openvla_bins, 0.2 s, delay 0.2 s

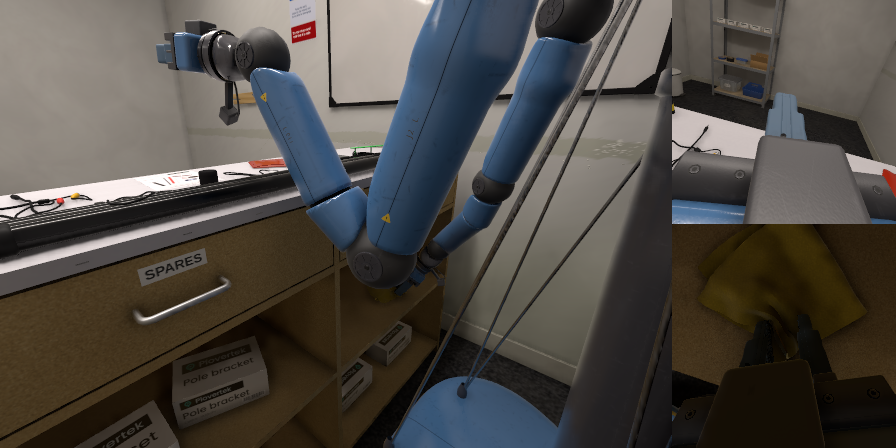R 238 244 1148, -51 72 47, 25 -40 88, 28. L -293 -292 527, -86 -27 44, 51 -30 81, 0. Camera 1041, -2 -94 -34

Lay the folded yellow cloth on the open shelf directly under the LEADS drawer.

128 128 128 128 128 128 84 128 128 128 128 128 128 0
